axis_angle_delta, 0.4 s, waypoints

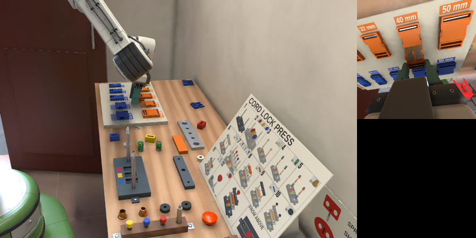R 550 15 52, -20 5 -98, -26 -97 0, 44. Base. Camera 54 -1234 681, 44 76 -47, 88 -47 6

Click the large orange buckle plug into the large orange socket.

position: 0.0 0.1 -0.6; rotation: 0.18 -0.02 0.98 0.5; gripper: 3.5
base: 0.0 0.0 0.0
